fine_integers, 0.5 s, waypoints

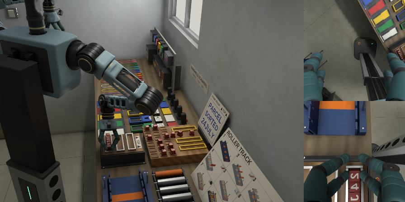R 131 -245 51, -39 -23 -89, -58 81 4, 14, tips 19 -15 131, 19 15 131, -19 16 131, -19 -16 131. L 352 214 464, 0 0 -100, 0 -100 0, 112, tips 19 66 131, 19 -66 131, -19 -66 131, -19 66 131. Base. Camera -768 -871 911, 79 36 -49, 42 -91 2
13112,-24497,5085,8325,-25445,1409,1417,1857,-1529,13109,1857,1508,13108,-1857,1595,13146,-1857,-1574,13115,35203,21358,46406,31408,18,-36,11170,1857,6611,13104,1857,-6607,13105,-1857,-6607,13105,-1857,6615,13101,0,0,0

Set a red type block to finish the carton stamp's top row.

13002,-24343,4661,8194,-25586,2049,1390,1857,-1525,13042,1857,1507,13173,-1857,502,12746,-1857,-570,12814,35219,21329,46405,31413,11,-33,11170,1857,6611,13104,1857,-6607,13105,-1857,-6607,13105,-1857,6615,13101,1,-2,0
